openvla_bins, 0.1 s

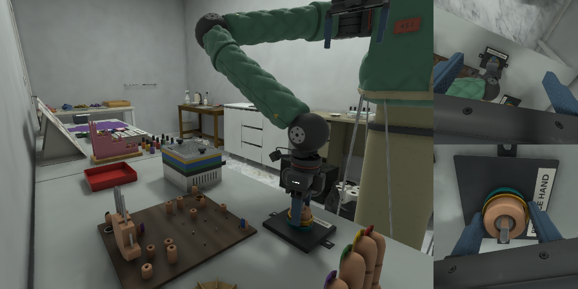R 210 173 573, 2 96 27, 60 -22 76, 60. L 353 -270 598, 2 96 27, 75 16 -64, 110. Base. Camera 1167, -2 -96 -27

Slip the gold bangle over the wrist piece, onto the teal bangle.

128 129 129 128 128 128 115 128 128 128 128 128 128 255 128 128 128
